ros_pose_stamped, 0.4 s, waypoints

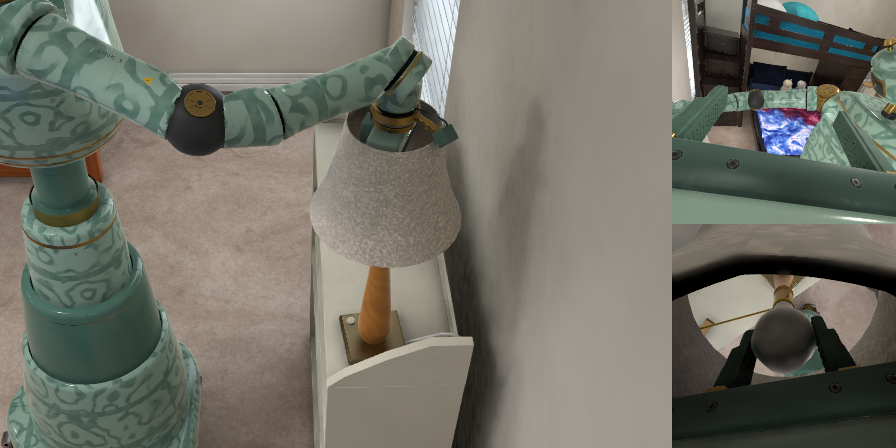R 568 -249 382, -1 0 -100, -39 -92 0, 55. L 388 114 873, -32 -94 -7, -95 32 2, 110. Camera 407 -1314 1339, 6 71 -70, 100 -5 3
right_pose: {position: {x: 0.5675, y: -0.2492, z: 0.3817}, orientation: {x: -0.980, y: 0.197, z: 0.004, w: 0.000}}
right_gripper: {position: 0.0551}
left_pose: {position: {x: 0.3884, y: 0.1141, z: 0.8730}, orientation: {x: 0.432, y: -0.590, z: 0.391, w: 0.559}}
left_gripper: {position: 0.1100}

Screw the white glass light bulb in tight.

right_pose: {position: {x: 0.5675, y: -0.2493, z: 0.3797}, orientation: {x: -0.900, y: 0.436, z: 0.004, w: 0.001}}
right_gripper: {position: 0.0491}
left_pose: {position: {x: 0.3876, y: 0.1143, z: 0.8722}, orientation: {x: 0.432, y: -0.590, z: 0.391, w: 0.559}}
